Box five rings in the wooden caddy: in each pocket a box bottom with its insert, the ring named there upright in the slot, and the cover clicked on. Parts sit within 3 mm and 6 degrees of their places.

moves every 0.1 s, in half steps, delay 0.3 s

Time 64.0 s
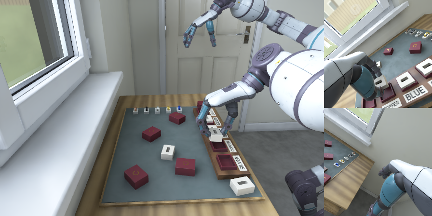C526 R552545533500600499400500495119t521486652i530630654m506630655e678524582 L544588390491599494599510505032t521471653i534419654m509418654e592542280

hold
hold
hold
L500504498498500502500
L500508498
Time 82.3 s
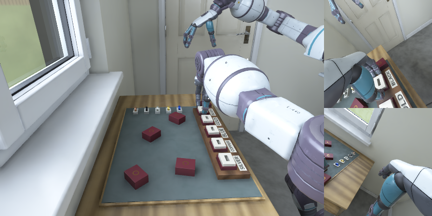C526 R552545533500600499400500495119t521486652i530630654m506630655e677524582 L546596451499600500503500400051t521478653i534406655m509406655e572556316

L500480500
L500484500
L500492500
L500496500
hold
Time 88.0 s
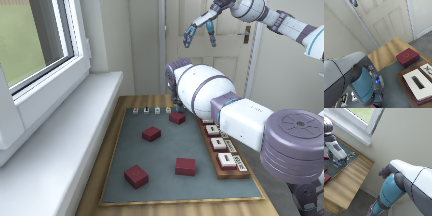C526 R552545533500600499400500495119t521486652i530630654m506630655e677524582 L520604465500600506509506401009t524465633i527425635m508446593e567562334

L500496500t501492498i502507497m500500496
L500492500i502508496m500500496
L500486500t501490497i502509496m500500496
L500482500
L502474498500500498500t501489495i501510495m500500496e496480498
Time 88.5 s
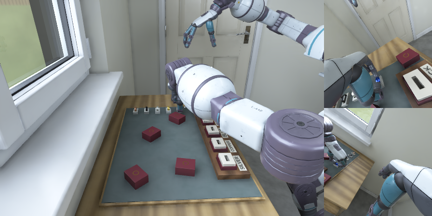C526 R552545533500600499400500495119t521486652i530630654m506630655e677524582 L520604465500600506509506401006t524463633i527426635m509446587e567562334

L504468492
L511464472500500496500
L520466449500500492500t501490496i502511495m500499498
L532472427500500488500
L539478415502500486500e524498421
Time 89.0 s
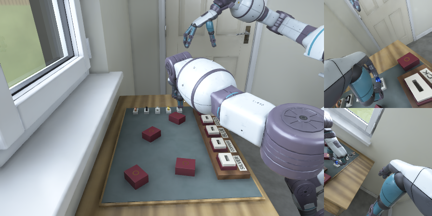C526 R552545533500600499400500495119t521486652i530630654m506630655e677524582 L521598464501600506509506401006t524462634i527425636m509446581e567559333

L541484407501500484500m500499499e529502415
L541490405500500484500e531504419
L541494407499502482500e534508423
L541496407499502482500e538508423
L541500405499500482500e542510423
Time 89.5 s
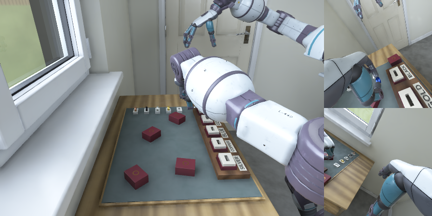C526 R552545532500600499400500495119t521486652i530630654m506630655e678524582 L530592444511599506510505401007t524462634i527426636m509445579e571557316

L541504407499500484500e544512427
L537506417500500486500e542510435
L532508431500500486500
L522512449
L515514466500502492500
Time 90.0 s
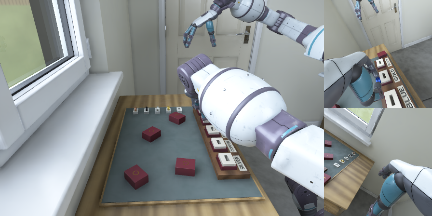C526 R552545532500600499400500495119t521486652i530630654m506630655e678524582 L541591421523597507511504401007t524462634i527426636m509445579e582560296

L507512482
L504510492
L502506498498500498500
hold
hold
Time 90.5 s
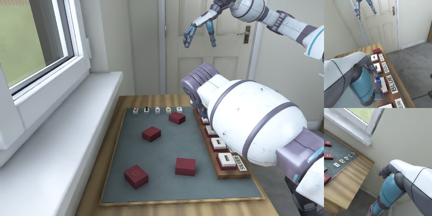C526 R552545532500600499400500495119t521486652i530630654m506630655e677524582 L546594411529595507510504401007t524462634i527426636m509445579e588563287

L498506500
L498510498
L498510498
L498506500
L498502500500502504500
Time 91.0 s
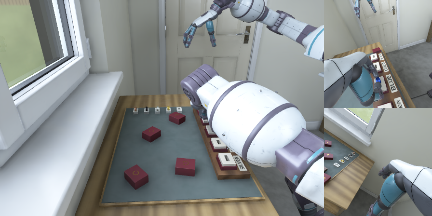C526 R552545533500600499400500495119t521486652i530630654m506630655e677524582 L546595411530595506510503401007t524462634i527426636m509445579e588563287

L498500500500502510500
L500498500501500520500
L504498500501500528500e515484476
L506498500499500532500
L508498500499500530500
